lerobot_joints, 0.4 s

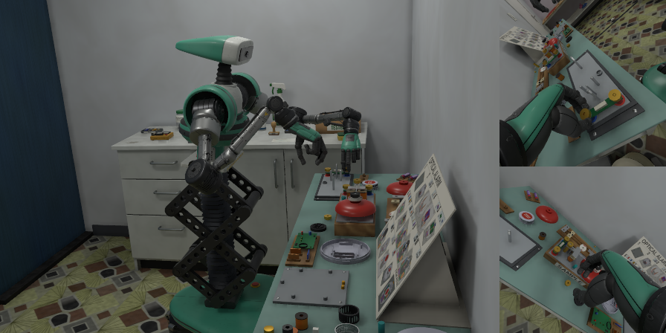R joints 14 52 22 128 59 -98 15, 430 -355 193, 0 0 -100, 100 8 0, 29, tips 15 25 124, 24 69 125, 7 70 126, -10 40 66, -22 39 59. L joints 61 31 -52 84 86 -78 -52, 520 60 46, 0 0 -100, 2 100 0, 16, tips 17 -32 124, 24 -64 125, 5 -63 125, -10 -40 61, -21 -40 55. Torso joints 237. Base. Camera 647 -1959 648, -25 93 -28, 97 24 -7
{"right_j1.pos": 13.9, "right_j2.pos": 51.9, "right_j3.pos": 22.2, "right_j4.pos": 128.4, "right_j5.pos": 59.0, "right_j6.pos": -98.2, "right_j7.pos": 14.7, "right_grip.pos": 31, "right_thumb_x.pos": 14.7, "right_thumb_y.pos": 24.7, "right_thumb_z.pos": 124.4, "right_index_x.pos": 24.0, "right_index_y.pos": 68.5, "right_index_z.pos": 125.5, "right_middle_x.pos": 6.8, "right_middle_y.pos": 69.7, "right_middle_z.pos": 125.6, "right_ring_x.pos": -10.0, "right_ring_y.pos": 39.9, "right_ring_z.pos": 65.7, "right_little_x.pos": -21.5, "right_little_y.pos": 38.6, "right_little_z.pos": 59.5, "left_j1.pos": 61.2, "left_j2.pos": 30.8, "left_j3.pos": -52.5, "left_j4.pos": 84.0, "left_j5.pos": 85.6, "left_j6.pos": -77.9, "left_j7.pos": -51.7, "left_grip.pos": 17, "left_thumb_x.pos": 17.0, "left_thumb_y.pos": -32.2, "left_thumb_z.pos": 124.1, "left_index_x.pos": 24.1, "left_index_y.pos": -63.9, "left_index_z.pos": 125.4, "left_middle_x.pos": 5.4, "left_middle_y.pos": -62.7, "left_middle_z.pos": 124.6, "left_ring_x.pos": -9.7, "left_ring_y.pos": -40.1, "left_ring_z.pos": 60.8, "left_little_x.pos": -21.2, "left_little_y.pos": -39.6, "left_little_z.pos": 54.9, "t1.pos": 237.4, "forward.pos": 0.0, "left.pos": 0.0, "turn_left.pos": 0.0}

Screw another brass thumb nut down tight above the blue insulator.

{"right_j1.pos": 13.8, "right_j2.pos": 51.8, "right_j3.pos": 22.3, "right_j4.pos": 128.4, "right_j5.pos": 59.0, "right_j6.pos": -98.2, "right_j7.pos": 14.7, "right_grip.pos": 31, "right_thumb_x.pos": 14.3, "right_thumb_y.pos": 24.5, "right_thumb_z.pos": 124.5, "right_index_x.pos": 23.9, "right_index_y.pos": 68.3, "right_index_z.pos": 124.7, "right_middle_x.pos": 6.7, "right_middle_y.pos": 70.1, "right_middle_z.pos": 124.8, "right_ring_x.pos": -10.1, "right_ring_y.pos": 39.8, "right_ring_z.pos": 65.7, "right_little_x.pos": -21.4, "right_little_y.pos": 39.0, "right_little_z.pos": 59.1, "left_j1.pos": 65.9, "left_j2.pos": 24.6, "left_j3.pos": -54.0, "left_j4.pos": 72.2, "left_j5.pos": 91.7, "left_j6.pos": -88.9, "left_j7.pos": -73.6, "left_grip.pos": 1, "left_thumb_x.pos": 16.6, "left_thumb_y.pos": -43.2, "left_thumb_z.pos": 121.0, "left_index_x.pos": 23.0, "left_index_y.pos": -57.9, "left_index_z.pos": 123.9, "left_middle_x.pos": 6.4, "left_middle_y.pos": -58.7, "left_middle_z.pos": 123.6, "left_ring_x.pos": -9.6, "left_ring_y.pos": -41.0, "left_ring_z.pos": 57.1, "left_little_x.pos": -21.1, "left_little_y.pos": -40.8, "left_little_z.pos": 52.2, "t1.pos": 237.4, "forward.pos": -0.1, "left.pos": 0.1, "turn_left.pos": 0.0}
